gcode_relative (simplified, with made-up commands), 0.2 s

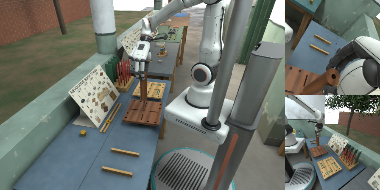R 399 85 333, -1 0 -100, -24 97 0, 33, tips 21 39 176, 34 94 178, 9 94 177, -15 61 79, -31 59 72. Base. Camera -196 832 816, 53 -65 -55, -78 -62 -1

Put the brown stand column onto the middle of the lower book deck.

G91 G1 X0.9 Y-0.7 Z-44.3 A0.0 B0.0 C0.0 S18.8
